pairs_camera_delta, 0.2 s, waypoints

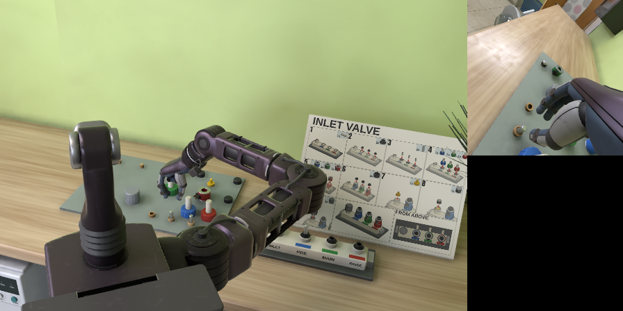R -156 100 1356, -5 86 50, -93 -22 29, 21, tips 13 23 105, 20 56 105, 5 56 105, -8 33 56, -18 33 50. Base. Camera 877, 5 -86 -51

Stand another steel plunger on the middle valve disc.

position x=-5 y=+7 z=+7 rotation rx=+0.7 ry=-1.2 rz=-0.7 grip=-1 thumb thumb_x=+0 thumb_y=+0 thumb_z=+0 middle middle_x=+0 middle_y=+0 middle_z=+0 ring ring_x=+0 ring_y=+0 ring_z=+0 little little_x=+0 little_y=-1 little_z=-1 | base forward=+0 left=+0 turn_left=+0.0
